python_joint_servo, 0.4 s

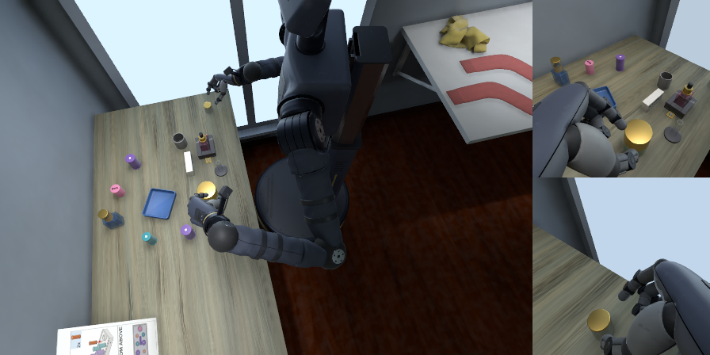R joints -22 24 -20 137 -21 -66 100, 410 -188 67, 52 43 -74, 63 -78 0, 30, tips 15 16 125, 15 78 125, 6 44 75, -10 40 66, -21 39 60. L joints -28 48 49 127 103 -84 12, 325 330 235, -14 -61 -78, -97 23 0, 15, tips 15 -26 124, 15 -68 126, 6 -44 74, -10 -40 66, -21 -39 59. Torso joints 716. Base. Camera 120 673 1107, 5 -43 -90, -100 -4 -3
right.servo_j([-0.378, 0.422, -0.345, 2.392, -0.374, -1.153, 1.749])
right.gripper.move(0.030)
right.move_thumb(0.015, 0.016, 0.125)
right.move_index(0.015, 0.078, 0.125)
right.move_middle(0.006, 0.044, 0.075)
right.move_ring(-0.010, 0.040, 0.066)
right.move_little(-0.021, 0.039, 0.060)
left.servo_j([-0.482, 0.830, 0.863, 2.225, 1.791, -1.461, 0.211])
left.gripper.move(0.015)
left.move_thumb(0.015, -0.026, 0.124)
left.move_index(0.015, -0.068, 0.126)
left.move_middle(0.006, -0.044, 0.074)
left.move_ring(-0.010, -0.040, 0.066)
left.move_little(-0.021, -0.039, 0.059)
torso.move(0.716)
base.move(0.000, 0.000, 0.000)

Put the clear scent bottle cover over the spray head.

right.servo_j([-0.326, 0.371, -0.393, 2.279, -0.430, -1.102, 1.771])
right.gripper.move(0.028)
right.move_thumb(0.015, 0.019, 0.125)
right.move_index(0.015, 0.076, 0.125)
right.move_middle(0.006, 0.043, 0.074)
right.move_ring(-0.010, 0.040, 0.067)
left.move_index(0.015, -0.067, 0.126)
left.move_little(-0.021, -0.040, 0.059)
